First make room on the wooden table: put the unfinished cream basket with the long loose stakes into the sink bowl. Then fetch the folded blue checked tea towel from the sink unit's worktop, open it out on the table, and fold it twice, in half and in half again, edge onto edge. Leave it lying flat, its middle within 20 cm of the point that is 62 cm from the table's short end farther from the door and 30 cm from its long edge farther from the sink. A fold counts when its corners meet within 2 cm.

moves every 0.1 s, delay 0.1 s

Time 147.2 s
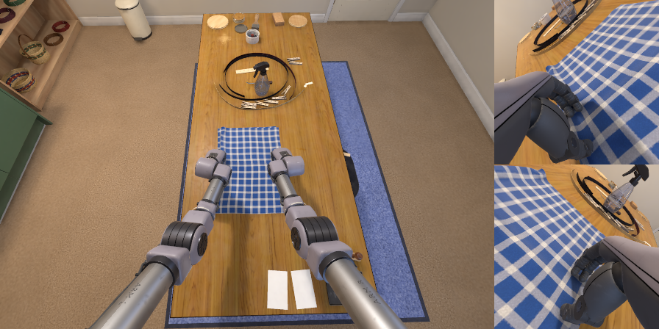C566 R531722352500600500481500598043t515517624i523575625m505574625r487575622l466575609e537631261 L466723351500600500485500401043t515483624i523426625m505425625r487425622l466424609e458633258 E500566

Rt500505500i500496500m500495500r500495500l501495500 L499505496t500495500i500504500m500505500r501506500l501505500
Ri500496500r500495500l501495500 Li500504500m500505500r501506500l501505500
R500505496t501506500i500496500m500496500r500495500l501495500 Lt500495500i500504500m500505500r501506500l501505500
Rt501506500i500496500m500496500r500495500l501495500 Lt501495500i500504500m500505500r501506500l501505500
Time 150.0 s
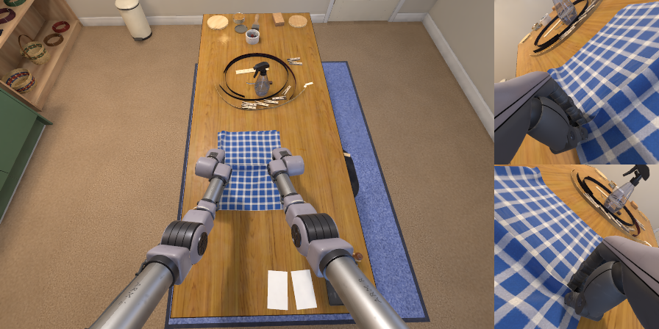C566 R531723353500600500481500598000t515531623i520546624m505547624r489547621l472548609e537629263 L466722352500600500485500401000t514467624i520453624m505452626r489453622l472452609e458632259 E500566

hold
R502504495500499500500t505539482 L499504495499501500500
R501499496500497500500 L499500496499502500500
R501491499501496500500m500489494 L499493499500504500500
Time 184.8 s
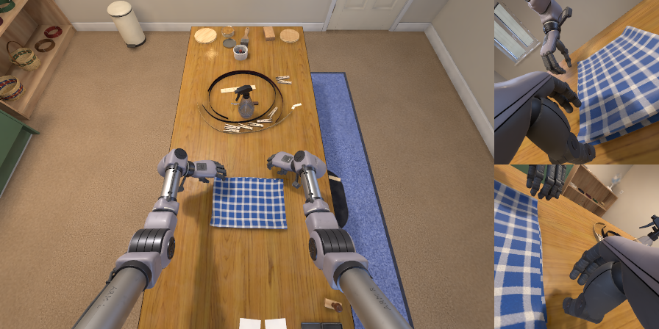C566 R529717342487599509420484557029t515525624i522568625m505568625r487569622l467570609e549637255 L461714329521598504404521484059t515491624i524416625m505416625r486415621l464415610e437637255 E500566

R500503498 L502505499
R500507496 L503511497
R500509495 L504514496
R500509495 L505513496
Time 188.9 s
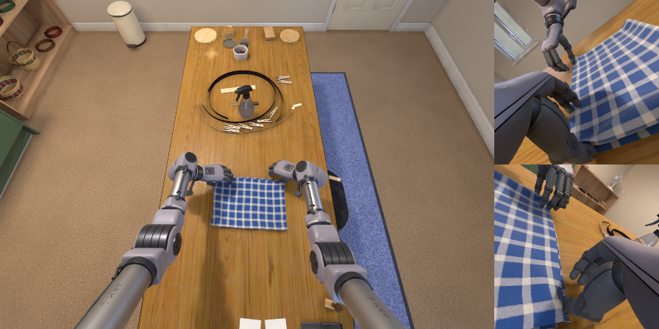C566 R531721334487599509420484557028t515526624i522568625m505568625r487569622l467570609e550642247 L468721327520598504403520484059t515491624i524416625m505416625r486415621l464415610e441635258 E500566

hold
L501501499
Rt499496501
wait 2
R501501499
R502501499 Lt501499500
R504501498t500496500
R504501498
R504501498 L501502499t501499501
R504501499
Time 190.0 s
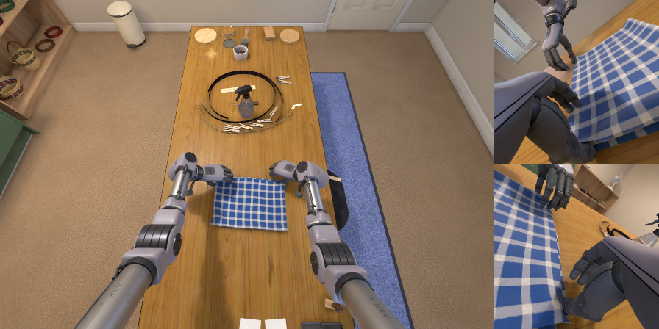C566 R532721334487599508420484557028t515525624i522568625m505568625r487569622l467570609e551642246 L468721327520598504403520484059t515491624i524416625m505416625r486415621l464415610e441636258 E500566

R504501499
hold
R501501499 L501502498
Lt499499500
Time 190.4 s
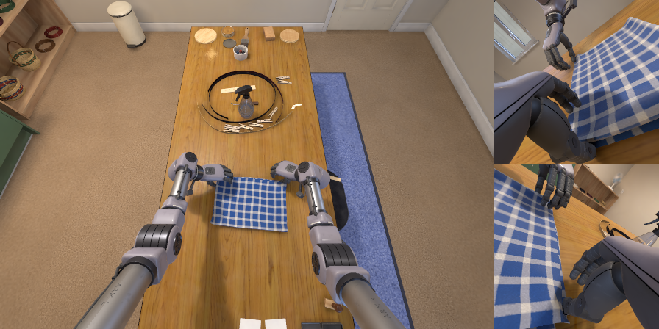C566 R533721334487599508420484557029t515525624i522568625m505568625r487569622l467570609e551642246 L468721328520598504403520484059t516490625i524416625m505416625r486415621l464415610e441635258 E500566

Rt499497501
L501501498
L501498498t499500499
L502496498
L504496499
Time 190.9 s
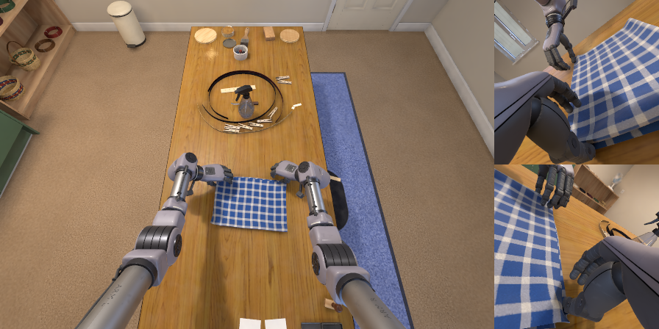C566 R533721333487599508420484558028t515526624i522568625m505568625r487569622l467570609e551642246 L468720327520598504403520484059t515490624i524416625m505416625r486415621l464415610e441636257 E500566

L507498500
Rt499496501 L508500500
L507500499
L504500499
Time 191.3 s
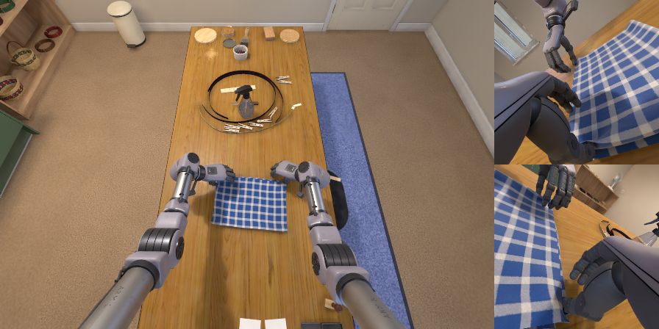C566 R533721333487599508420484557028t515526625i522568625m505568625r487569622l467570609e551642246 L470719327520598504404521484059t515490624i524416625m505416625r486415621l464415610e443637256 E500566

Rt498496500
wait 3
L501501500
L501502500
Rt499496501 L501502500
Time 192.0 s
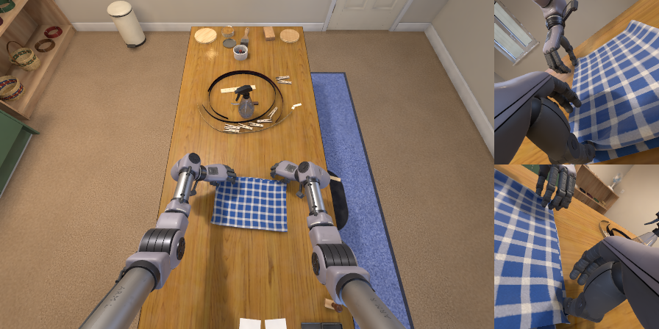C566 R533721333487599508420484558028t514525624i522568625m505568625r487569622l467570609e551642246 L471720327520598504404521484059t515490624i524416625m505416625r486415621l464415610e443637255 E500566

Rt500497501 L500502500
hold
L501502500
Lt501500501
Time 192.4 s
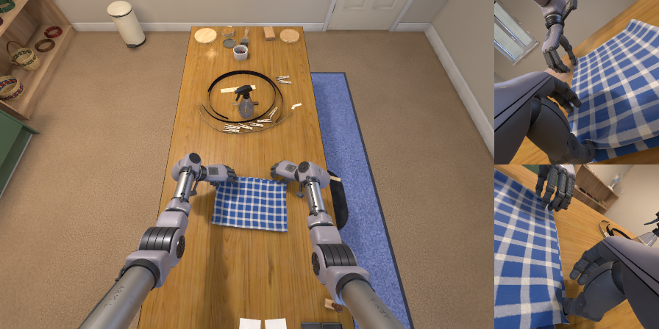C566 R533721334487599509420484558028t515525625i522568625m505568625r487569622l467570609e551642246 L471720327520598504404521484059t515491624i524416625m505416625r486415621l464415610e443636256 E500566

hold
L500501499
hold
Rt499497500
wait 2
R501501499t500497500 Lt501500500
R502501498
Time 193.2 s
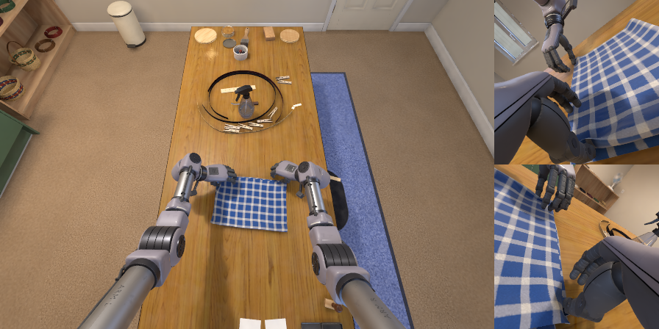C566 R533721333487599508420485557029t515525624i522568625m505568625r487569622l467570609e551642246 L471721327520598504403520484059t515491625i524416625m505416625r486415621l464415610e443636257 E500566

R503501497
R503501497
R503501497 Lt501501499
R503501498
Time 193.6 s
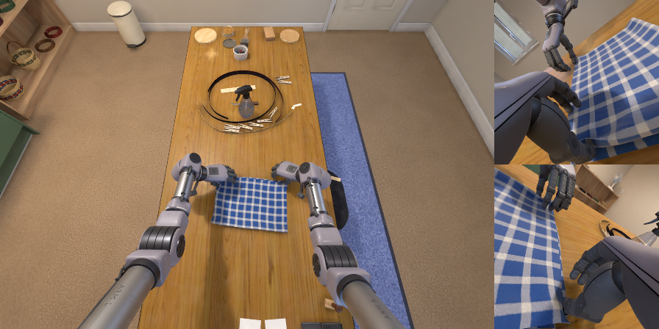C566 R534721333487599509420484557029t515525624i522568625m505568625r487569622l467570609e552643245 L472721327520598504403520484059t515490625i524416625m505416625r486415621l464415610e443636257 E500566

R502501498t500498501
R502501498 Lt500501500
Rt499497501
hold
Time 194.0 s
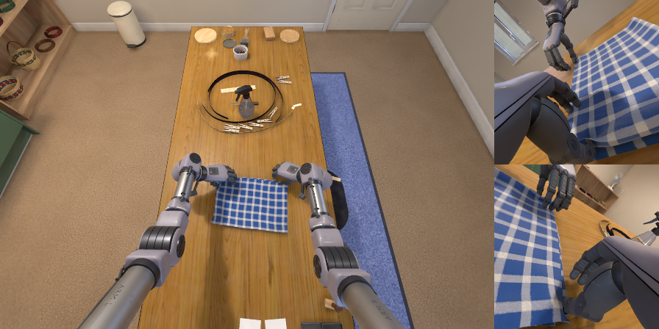C566 R535721332487599509420484557027t515526624i522568625m505568625r487569622l467570609e553643244 L472721327520598504404521484059t516491624i524416625m505416625r486415621l464415610e443636257 E500566

R500501499
Lt500501501
hold
L501502500
Rt499495500 Lt499501500
hold
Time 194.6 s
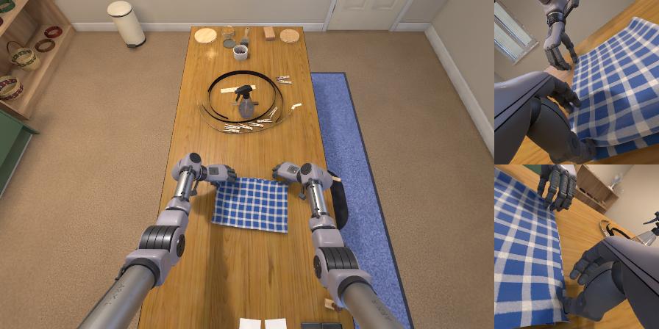C566 R535721332487599509420484557027t515526624i522568625m505568625r487569622l467570609e553643244 L472721327520598504403520484059t516490625i524416625m505416625r486415621l464415610e443636257 E500566

L500502498
Rt500496501
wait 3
Lt498502500
R501501498
R502501498
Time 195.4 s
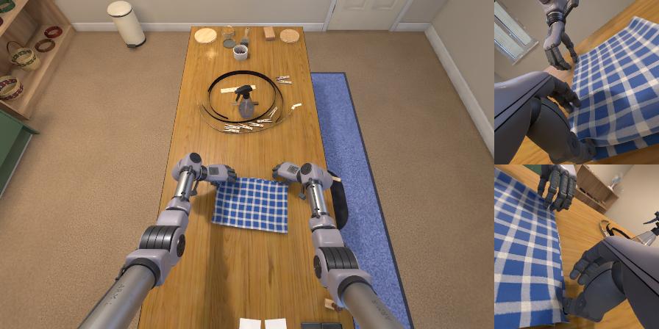C566 R535721332487599509420484557028t515525624i522568625m505568625r487569622l467570609e553643244 L472721327520598504403520484059t515490625i524416625m505416625r486415621l464415610e443636257 E500566

R503501498
R503501497
R503501497
R503501497
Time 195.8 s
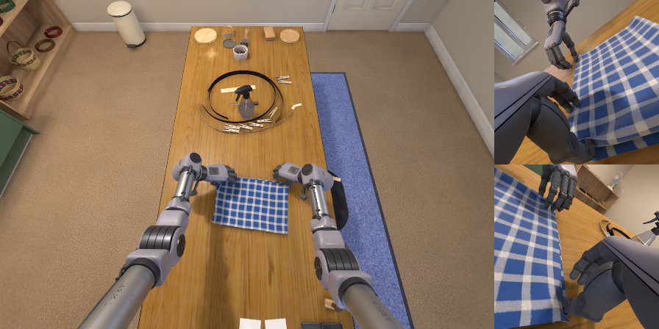C566 R536721331487599509420484557028t515525624i522568625m505568625r487569622l467570609e553644243 L472721327520598504403520484059t515490625i524416625m505416625r486415621l464415610e443636257 E500566

R503501498
R503501498
hold
Lt500503499
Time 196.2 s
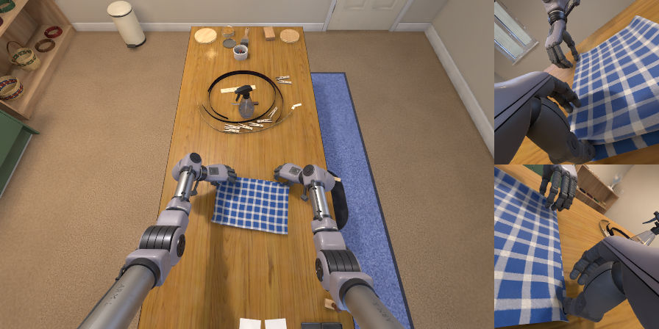C566 R537721330487599509420484557028t515525624i522568625m505568625r487569622l467570609e554644242 L472721327520598504403520484059t514490625i524416625m505416625r486415621l464415610e443636257 E500566

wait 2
R500500499t499495500i500501500m500501500r500501500l500501500 Lt500503500
hold
R500501500 L500502498t500502501
Rt500497501
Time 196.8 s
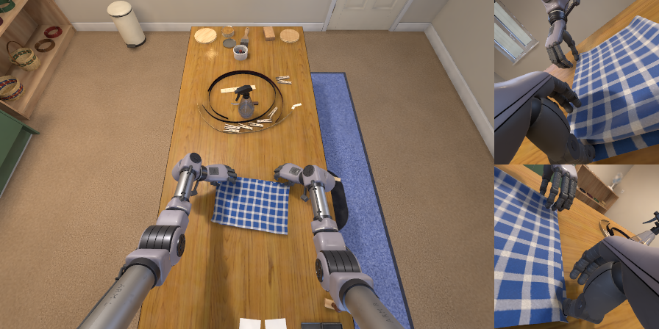C566 R537721330487599509420484557031t515523624i522569625m505569625r487570622l467570609e554644242 L472721327520598504403521484060t514491624i524416625m505416625r486415621l464415610e443636257 E500566

R501500500 L500503498
R501499499 L500503498
R500498500t499498500 Lt500503500
R500497501t499499500 L500502498
